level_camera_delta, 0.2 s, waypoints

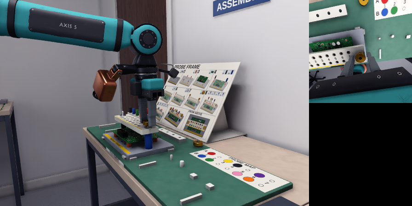R -25 157 672, 0 100 0, 53 0 -85, 38. Camera 265, -1 16 99, 100 3 0

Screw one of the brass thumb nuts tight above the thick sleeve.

R500500500500431500504
